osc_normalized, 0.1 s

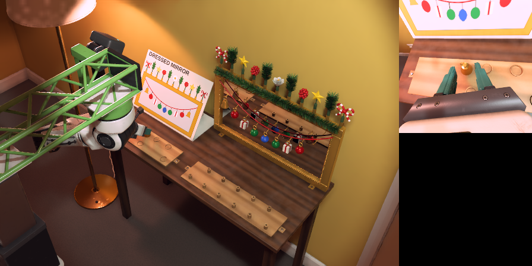R 706 303 60, 69 17 -71, 24 -97 0, 43. Base. Camera -329 -943 1545, 55 48 -69, 66 -75 0

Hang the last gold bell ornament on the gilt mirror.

[0.036, 0.009, -0.036, -0.001, 0.000, -0.004, -0.07, 0.000, 0.000, 0.000]
